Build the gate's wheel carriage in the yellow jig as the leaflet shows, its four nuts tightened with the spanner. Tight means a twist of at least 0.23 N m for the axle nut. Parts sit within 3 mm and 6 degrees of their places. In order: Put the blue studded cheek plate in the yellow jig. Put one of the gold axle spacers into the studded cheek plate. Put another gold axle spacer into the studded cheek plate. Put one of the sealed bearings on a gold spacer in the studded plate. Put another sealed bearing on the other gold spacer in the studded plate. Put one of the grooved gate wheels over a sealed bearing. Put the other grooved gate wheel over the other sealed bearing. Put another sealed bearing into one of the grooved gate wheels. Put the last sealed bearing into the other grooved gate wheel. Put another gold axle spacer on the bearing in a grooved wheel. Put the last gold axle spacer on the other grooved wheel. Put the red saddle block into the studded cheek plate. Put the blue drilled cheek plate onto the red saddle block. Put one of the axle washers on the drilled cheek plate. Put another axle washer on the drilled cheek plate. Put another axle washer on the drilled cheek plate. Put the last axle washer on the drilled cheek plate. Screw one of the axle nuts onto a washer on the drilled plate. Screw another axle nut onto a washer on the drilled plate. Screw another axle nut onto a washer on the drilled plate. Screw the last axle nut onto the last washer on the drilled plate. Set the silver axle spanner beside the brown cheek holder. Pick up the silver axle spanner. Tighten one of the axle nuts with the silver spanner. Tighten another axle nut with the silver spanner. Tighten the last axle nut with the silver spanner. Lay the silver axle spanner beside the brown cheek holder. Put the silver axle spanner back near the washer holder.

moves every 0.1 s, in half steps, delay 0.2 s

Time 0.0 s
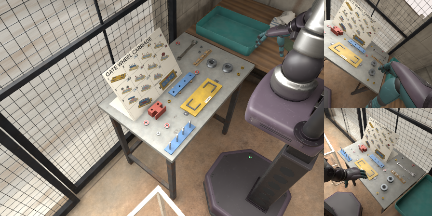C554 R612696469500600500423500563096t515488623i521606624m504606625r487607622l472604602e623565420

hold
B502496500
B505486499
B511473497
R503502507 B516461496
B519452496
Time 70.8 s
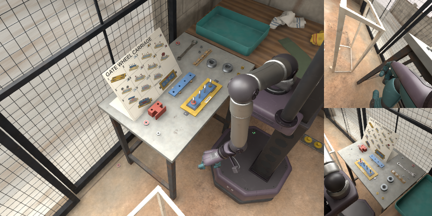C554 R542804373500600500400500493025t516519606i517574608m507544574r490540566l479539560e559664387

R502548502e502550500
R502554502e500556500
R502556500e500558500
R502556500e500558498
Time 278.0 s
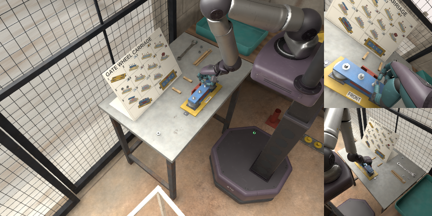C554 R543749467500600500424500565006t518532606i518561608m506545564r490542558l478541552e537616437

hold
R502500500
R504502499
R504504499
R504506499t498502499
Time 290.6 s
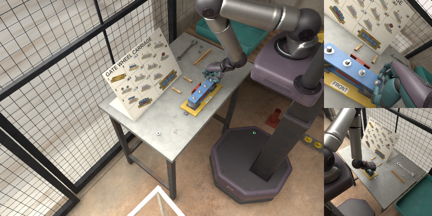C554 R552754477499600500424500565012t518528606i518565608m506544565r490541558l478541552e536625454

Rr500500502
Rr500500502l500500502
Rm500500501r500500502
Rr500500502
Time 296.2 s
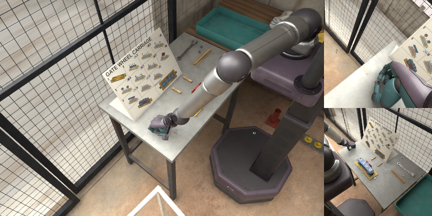C554 R480771407499600500410500544005t518532606i519560608m506544570r490540563l479539556e548642391

R504492501m500500497r500501497l500500498
R511482506
R521466518500502500500m500500497r500501498l500501498
R541456533500506500500e518456481
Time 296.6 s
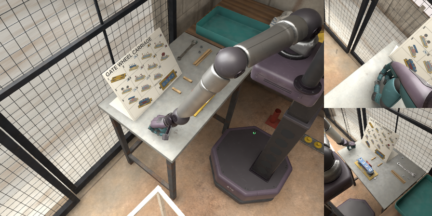C554 R480770407500600499410500544005t518532606i518560608m506544566r490540559l479539553e546640394

R562450553500510500500e519444483
R582452569500512500500m500501498r500501499l500501499e504434511
R594454581500514500500
R601458588500516500500
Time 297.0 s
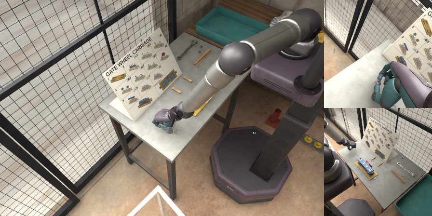C554 R487763413500600500412500547005t518532606i518560608m506544564r490541558l479540552e549633391

R603458587500516500500r499501499l500501499
R603460585500514500500
R603458585500514500500
R599460584500514498500
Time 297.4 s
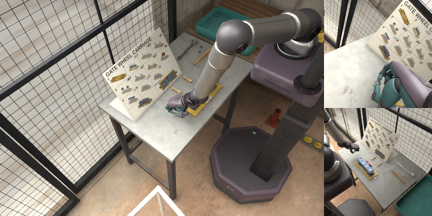C554 R503756428499600500417499556005t518532606i518560608m506545563r490542556l478541551e546620401

R594462579500514498500
R582468569500512500500
R564474554500510500500
R543484534
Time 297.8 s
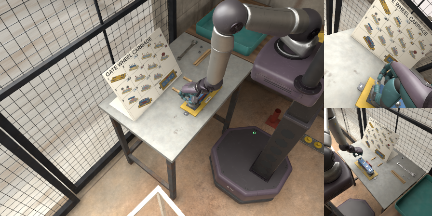C554 R520749442500600500422500562005t518532606i518560608m506545563r490542556l478542551e544612413

R524490516
hold
hold
hold
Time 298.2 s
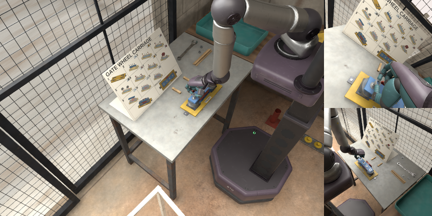C554 R527746447500600500424500565005t518532606i518560608m506545563r490542556l478542551e543609419

R502512502500502500500
R500524502
R500528502
R502522500
R502516500
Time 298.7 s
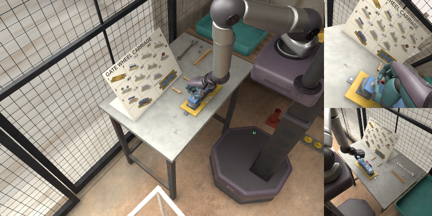C554 R527748448500600500424500565005t518532606i518560608m506545563r490542556l478542551e543610419

R504512501
R502508500
R502504500t499503498i501494497r500501500
R502500500t500501499i500498499
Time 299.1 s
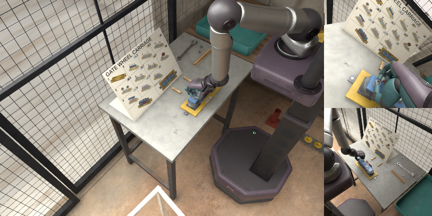C554 R527752448500600500425500566005t518532607i518560608m506545563r490542556l478542551e541614419

R498500500t500499500i500501500r500499500
R483502495t500496501i500503500r500499500
R471506489t500494501i500505500
R485504479t500494501i499506500m500499505r500499504l500499503
R515502474t500496499m500498507
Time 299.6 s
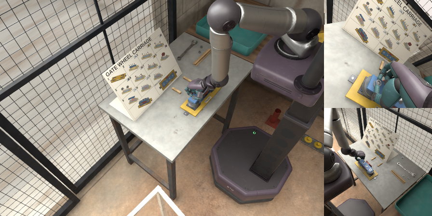C554 R526752448500600500425500566008t518530607i518561608m506545563r490542556l478542551e541615419

R545500498t500500499m500499509r500499507l501498506e500504490
R552498529t500502499m500500506l501499503
R526498551m500501504r500500504
R496500548500502498500i500498499r500500502l500500502
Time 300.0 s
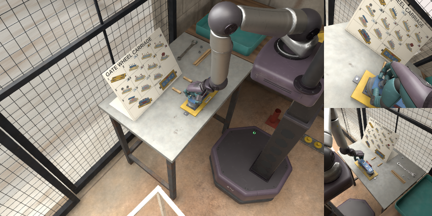C554 R525753444500600500425500566016t518524607i517567608m506543568r490541560l478541553e541615416

R463500512500504500500i500498499m500500502r500500502
R452500471500506500500t500501500i500499500
R478498450r500500501l501500502
R505496450
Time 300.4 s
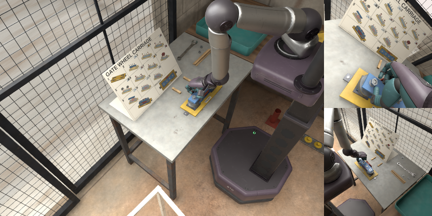C554 R527753451500600500425500566014t518527606i517567608m506544574r490540565l478539557e540616421

R539498488
R552500527
R528500551
R498500548
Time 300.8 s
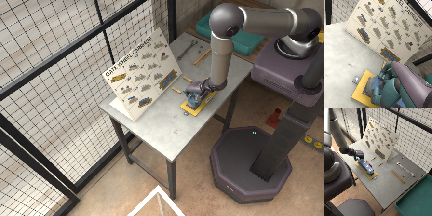C554 R526753444500600500426500568013t517527607i517567608m506543574r490540566l479539559e542615414

R463498512500502500500
R454498474500504500500
R478498450500504500500
R505498450
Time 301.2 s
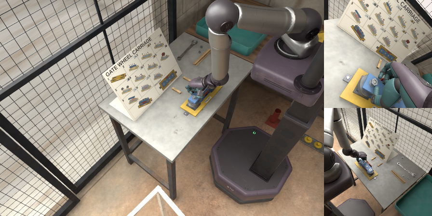C554 R528753451500600500426500568013t517527606i517567608m506543574r490540566l479539559e540616420

R537500488e506504479
R552500527e494510513
R528498549e486504536
R500500549500502500500e488502536
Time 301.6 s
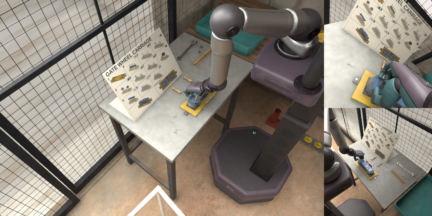C554 R526753444500600500428500569013t517527607i517567608m506543574r490540566l479539559e542615413

R463498512500504502500
R451500475500506500500
R476498451
R503496450
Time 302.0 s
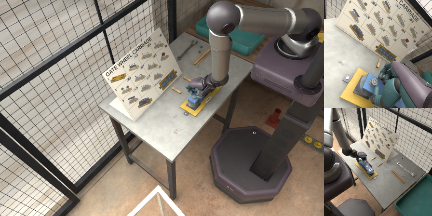C554 R528753451500600500428500570013t517527607i517567608m506543574r490540566l479539559e541616418

R537498488
R552498525
R530498550
R500500549
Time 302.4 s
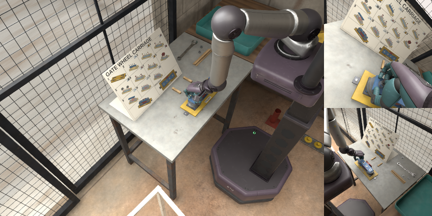C554 R526753444500600500430500571013t517527607i517567608m506543574r490540566l479539559e543615411

R463500512500502500500
R451500475502504500500
R474498451
R501498449
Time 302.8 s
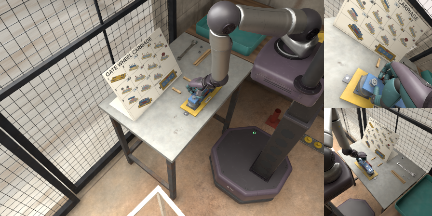C554 R528753451500600500430500571013t517527607i517567608m506543574r490540566l479539559e541616417

R537500488500502500500t503502499
R554500526
R532498548t499500500
R502500547t499500500e486504532
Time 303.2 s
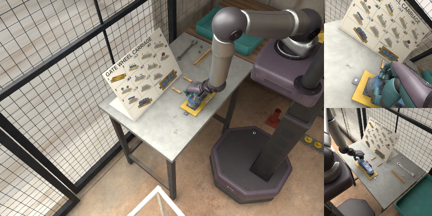C554 R525753444500600501431500572013t517527607i517567608m506543574r490540566l479539559e544616410

R463498512500504502500e501500494
R451500477500506500500e515500458
R474500451e522498443
R500498451t504501500e521498451
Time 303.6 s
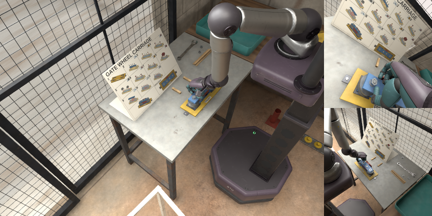C554 R527753451500600500432500573013t517527606i517567608m506543574r490540566l479539559e541616415

R535498488t504502499e507502485
R553498523t501500500
R533498546
R502500547
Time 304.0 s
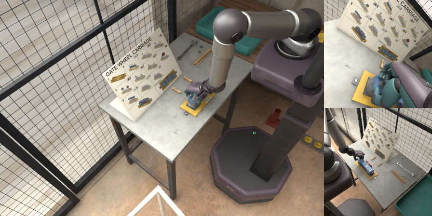C554 R525754444500600500433500574013t517527607i517567608m506543574r490540566l479539559e544616408

R465500514500502502500
R451500477500504500500
R474498453500504500500
R498496451
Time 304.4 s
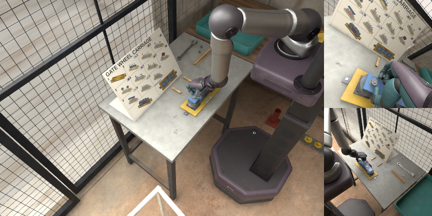C554 R527754451500600500434500575013t517527607i517567608m506543574r490540566l479539559e542616414

R535500486t503502499
R555500524t501501500
R532498548
R504500547500502500500
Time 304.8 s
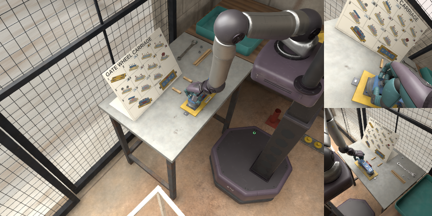C554 R526753444500600500435500576013t517527607i517567608m506543574r490540566l479539559e545616407

R465498514500504502500t499500500e501502494
R449500479500506500500
R472498453
R498498451t504501500
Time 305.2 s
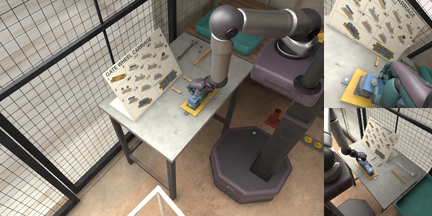C554 R527754451500600500436500576013t518527607i517567608m506543574r490540566l479539559e542617413

R533498485t505501499
R555500522t501500500
R533498546
R508500550
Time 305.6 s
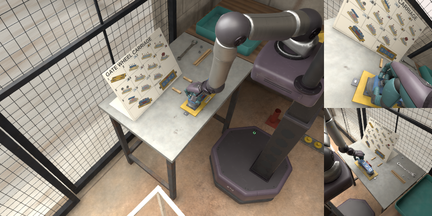C554 R525754444500600500437500578013t517527607i517567608m506543574r490540566l479539559e545617405

R488498534
hold
hold
hold
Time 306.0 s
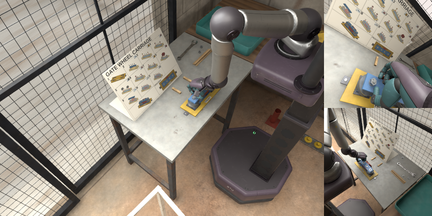C554 R528754452500600500437500578013t517527607i517567608m506543574r490540566l479539559e542617412

hold
R479498482500502502500
R460500463500506502500
R473500447
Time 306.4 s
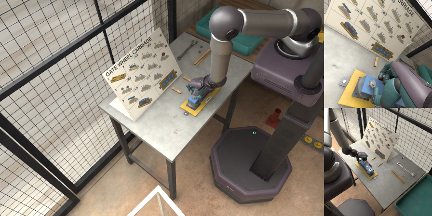C554 R528754452500600500437500578013t517527607i517567608m506543574r490540566l479539559e542617413

R497498449t505501499
R531500483t505502499e510502477
R555500520
R537498545t500501500
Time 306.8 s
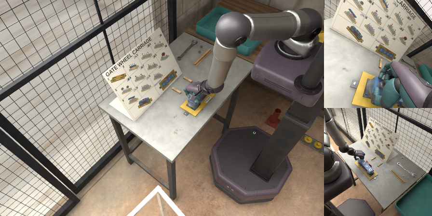C554 R524754444500600500439500579013t517527607i517567608m506543574r490540566l479539559e545617405

R506500548t499500500
R464498518500502500500
R448500483500504500500
R469498456500504500500
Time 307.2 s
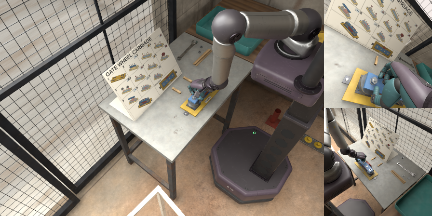C554 R529754451500600500439500579012t518528606i517567608m506543574r490540566l479539559e543617409

R496498451
R531500483t505501499
R555500520t501500500
R537498545
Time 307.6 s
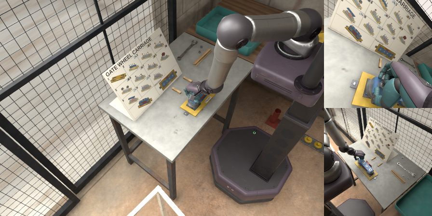C554 R525754445500600500441500580013t517527606i517567608m506543574r490540566l479539559e546617403

R506498546i500498499
R465498516500504500500e501504496
R448498483500506500500e523508449
R467500454e532506430
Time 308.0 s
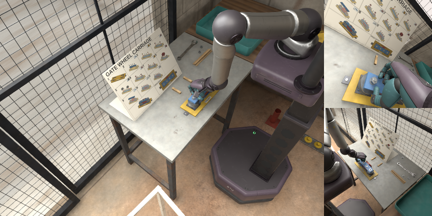C554 R529754451500600500441500581013t517527606i517567608m506543574r490540566l479539559e544617408

R494498450e530504442
R533500483t504502499
R556500518t501501500
R537498543
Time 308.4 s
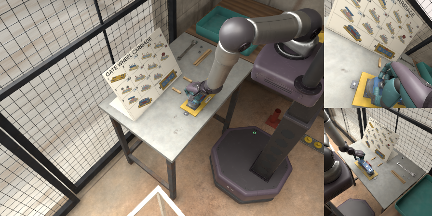C554 R524754445500600500443500582014t517527607i517567608m506543574r490540566l479539559e548618400

R506500546
R466498519
R448498485
R469498456
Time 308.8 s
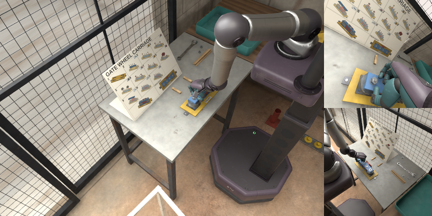C554 R529754451500600500443500582013t518527607i517567608m506543574r490540566l479539559e545618405

R494498450
R534500481t504502499
R558500514t501500500
R551498525
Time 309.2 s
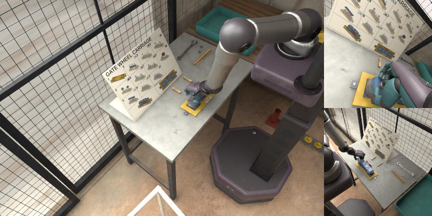C554 R525754444500600500443500582013t517527607i517567608m506543574r490540566l479539559e548618399

Rt499500500
hold
hold
R504500501
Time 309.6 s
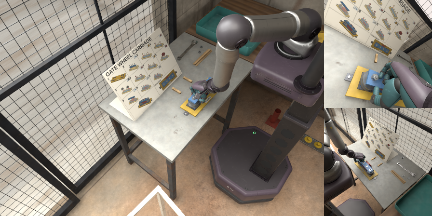C554 R531754447500600500443500582013t518527607i517567608m506543574r490540566l479539559e546618403

Re504504490
hold
hold
hold
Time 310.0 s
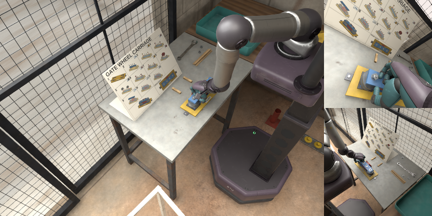C554 R532754447500600500443500582013t517527606i517567608m506543574r490540566l479539559e546618403

R503470505t500498500i500501500
R504446515500502500500
R510444550500506500500t500499500
R517466588500508500500
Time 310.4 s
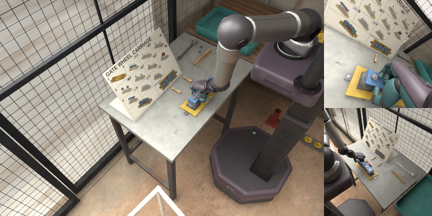C554 R532751448500600500443500582014t517526606i517567608m506543574r490540566l479539559e547617402

R520488617500512500500
R521500627500512500500
R522506630500514500500
R524508630500514500500
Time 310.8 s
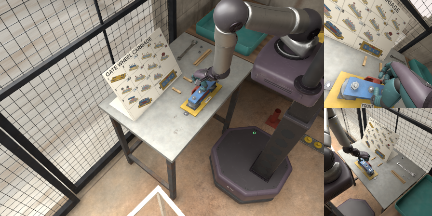C554 R534746462500600500447500585015t517526606i517568608m506543574r490540566l479539559e544610413

R524508630500514502500
R524506630500512502500
R524506630500512502500
R524506630500514500500
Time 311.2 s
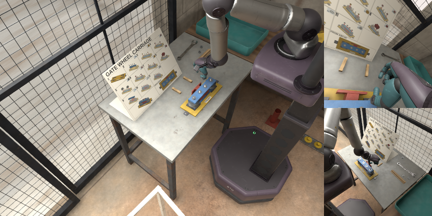C554 R537747485500600500454500589015t517526606i517568608m506543574r490540566l479539559e539612436

R524508630502514500500
R524508630502514500500
R525508628500514500500e520516595
R522506630500514500500e527514594
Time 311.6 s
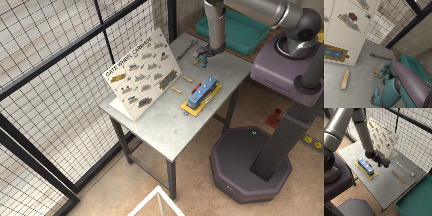C554 R541749507500600500461500592015t517526606i517568608m506543574r490540566l479539559e540614457

R524506630500512500500e531514591
R524508630502512500500e535516591
R524508630502514500500e538522588
R522506630502514500500e542520584
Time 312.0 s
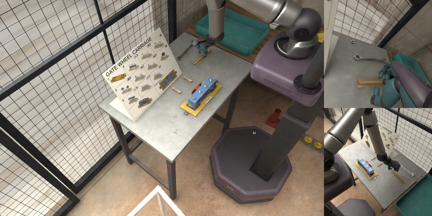C554 R544750530500600500469500595015t517526606i517568608m506543574r490540566l479539559e544616474

R523508628500514502500e543524578
R524512622500512502500e542532574
R520530599500510500500e529548558
R513544567
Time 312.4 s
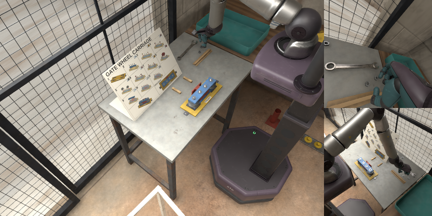C554 R548752552500600500477500597015t517526606i517568608m506543574r490540566l479539559e551619489

R506540534502504500500
hold
hold
hold
